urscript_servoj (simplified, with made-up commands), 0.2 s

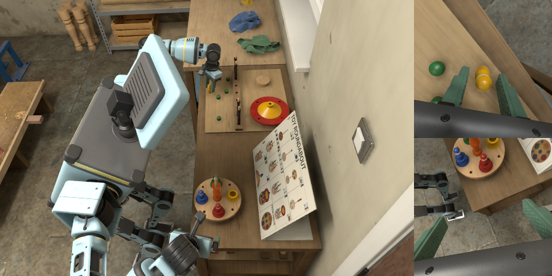R joints 126 76 -67 118 125 -87 -36, 412 -280 256, 4 54 -84, 100 -9 -1, 110. L joints 123 102 -97 99 96 -91 -138, 313 604 41, -13 -13 -98, -71 70 0, 40. Torso joints 315. Base. Camera 550 -625 1190, -14 61 -78, 99 14 -6
right: servoj([2.2008, 1.3350, -1.1636, 2.0640, 2.1771, -1.5139, -0.6332])
right: rq_move(0)
left: servoj([2.1488, 1.7854, -1.6971, 1.7292, 1.6713, -1.5838, -2.4083])
left: rq_move(162)
set_torso([0.315])
set_base([0.000, 0.000, 0.0000])

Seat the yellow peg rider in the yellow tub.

left: servoj([2.1457, 1.7870, -1.7006, 1.7305, 1.6705, -1.5768, -2.4092])
